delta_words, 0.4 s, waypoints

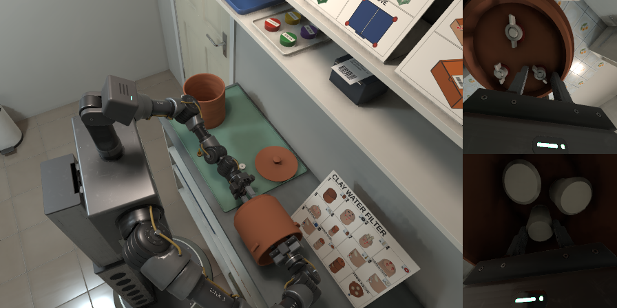R 158 1166 497, -49 7 87, -78 41 -47, 51. L 96 1173 604, 48 -7 -87, 23 -95 20, 46. Base. Camera 1317, 1 81 58, 100 -1 0

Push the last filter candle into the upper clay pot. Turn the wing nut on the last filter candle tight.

R up 1 tipaway 24 ccw 3 tipright 43 close 10 L right 1 up 1 away 2 tipnear 23 cw 3 tipleft 43 open 1 B500500500
